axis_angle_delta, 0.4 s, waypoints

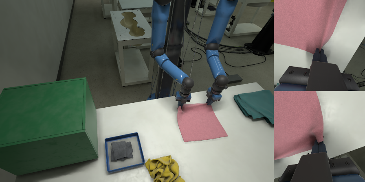R 383 -105 866, 0 0 -100, -30 -95 0, 5. L 407 116 866, 0 0 -100, -100 0 0, 4. Base. Camera 966 -563 1731, -67 15 -73, 22 98 1

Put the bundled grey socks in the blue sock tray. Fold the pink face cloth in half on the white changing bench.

right position: 0.0 0.0 -0.2; rotation: 1.00 0.02 0.08 0.2; gripper: 2.0
left position: -0.1 0.0 -0.2; rotation: 0.62 0.79 -0.01 0.3; gripper: 2.0
base: 0.0 0.0 0.0
